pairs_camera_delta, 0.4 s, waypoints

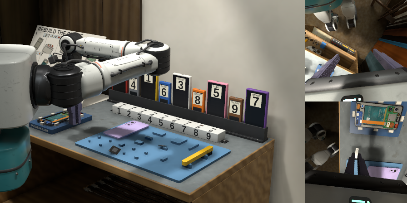R -257 62 1671, -1 95 30, 67 -22 71, 10. L -626 -28 1557, -1 95 31, -100 0 -3, 128. Camera 639, 1 -95 -31

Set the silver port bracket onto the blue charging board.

R: position x=-74 y=-16 z=+52 rotation rx=+0.3 ry=-2.7 rz=-0.7 grip=-2 | L: position x=+0 y=+0 z=+0 rotation rx=+0.0 ry=+0.0 rz=-0.1
